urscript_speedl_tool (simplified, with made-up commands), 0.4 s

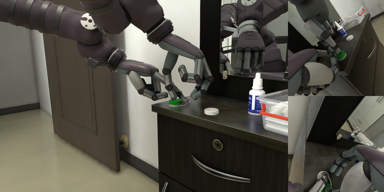R 94 139 638, 1 100 2, 100 -1 5, 34, tips 14 17 139, 24 67 141, 6 67 141, -9 32 70, -23 32 62. L 18 186 687, 30 95 -7, -94 30 17, 0, tips 35 -88 105, 31 -129 135, 5 -31 67, -9 -29 61, -21 -31 56. Camera 789, -1 21 98, 100 4 0

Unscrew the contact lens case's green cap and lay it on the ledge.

right: speedl(in_tool([-0.001, -0.003, 0.002, 0.00, 0.00, 0.00]), a=5)
right: rq_move(178)
right: set_thumb([0.000, 0.000, 0.000])
right: set_index([0.000, 0.000, 0.000])
right: set_middle([0.000, 0.000, 0.000])
right: set_ring([0.000, 0.000, 0.000])
right: set_little([0.000, 0.000, 0.000])
left: speedl(in_tool([-0.002, 0.001, 0.005, 0.00, 0.00, 0.00]), a=5)
left: rq_move(255)
left: set_thumb([0.000, 0.000, 0.000])
left: set_index([-0.003, 0.024, 0.005])
left: set_middle([0.000, 0.000, 0.000])
left: set_ring([0.000, 0.000, 0.000])
left: set_little([0.000, 0.000, 0.000])
